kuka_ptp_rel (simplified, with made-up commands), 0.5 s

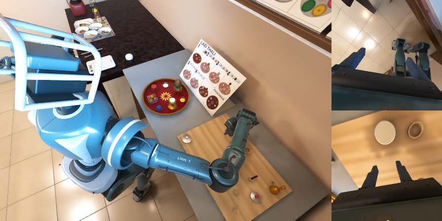R joints 80 80 -89 81 90 -82 33, 417 -545 70, 0 1 -100, -53 -85 -1, 49. L joints 109 91 -79 140 -67 109 -128, 247 329 238, 0 0 -100, 0 -100 0, 110. Torso joints 337. Base. Camera -62 -446 848, 48 31 -82, 52 -85 -1

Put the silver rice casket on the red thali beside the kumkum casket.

R: PTP_REL {A1 -0.03, A2 -0.06, A3 -0.02, A4 -0.13, A5 0.03, A6 0.03, A7 -0.08}
L: PTP_REL {A1 0.00, A2 -0.12, A3 -0.01, A4 -0.02, A5 0.01, A6 0.00, A7 0.10}
SET_base({forward 26.1, left -24.1, turn_left 0.00})
